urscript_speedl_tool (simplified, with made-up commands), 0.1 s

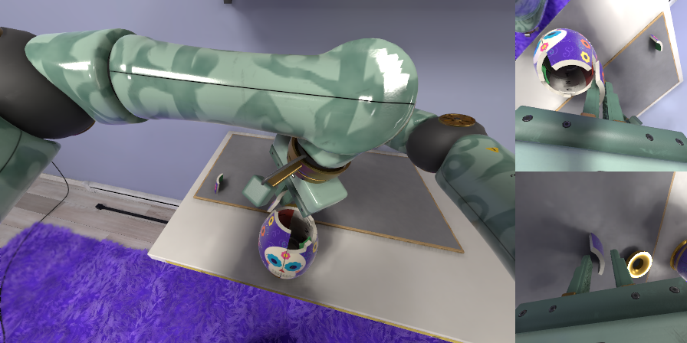R 157 414 415, 2 94 -34, 4 -34 -94, 30. L 49 261 206, -15 94 29, -38 -33 86, 7. Base. Camera 463, 0 70 72, 100 0 0

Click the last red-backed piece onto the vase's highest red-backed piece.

right: speedl(in_tool([0.003, 0.004, 0.044, 0.00, 0.00, 0.00]), a=5)
right: rq_move(185)
left: speedl(in_tool([0.002, -0.029, 0.057, 0.00, 0.00, 0.00]), a=5)
left: rq_move(255)
set_base([0.000, 0.000, 0.00])
